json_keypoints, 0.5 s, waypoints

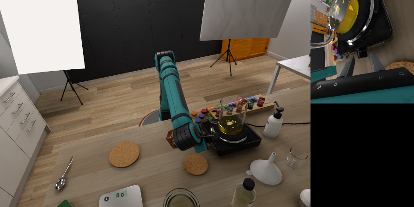R 691 -12 964, -37 60 -71, 87 -5 -49, 45. Base. Camera 1166 -327 1603, -79 17 -59, 28 95 -12
{"arm": {"points": [735.3, -83.7, 1048.9, 662.7, -10.1, 979.9, 719.5, -13.4, 947.5]}, "base": [0.0, 0.0, 0.000]}

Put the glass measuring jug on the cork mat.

{"arm": {"points": [676.0, -23.2, 1162.2, 632.5, 3.3, 1048.7, 695.7, -11.7, 1039.9]}, "base": [-0.1, 0.1, 0.000]}
